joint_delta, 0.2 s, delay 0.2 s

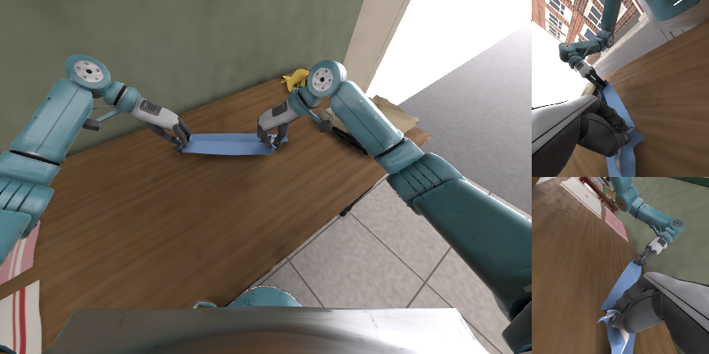R joints 70 15 -46 81 74 -81 -44, 557 -15 901, 11 5 -99, 0 100 5, 0, tips 14 36 125, 21 49 125, 4 52 127. L joints 66 41 -35 76 93 -91 -71, 562 259 901, 11 -6 -99, 4 100 -6, 0, tips 18 -45 122, 22 -60 126, 4 -55 125. Torso joints 235. Base. Head 0 55. Camera 170 0 1278, 57 0 -82, 0 -100 0

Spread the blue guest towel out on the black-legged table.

R540494527479510507464500t506542478i497476486m501484491 L554481520456507489471500t502472484i497527487m500512494 B500500500
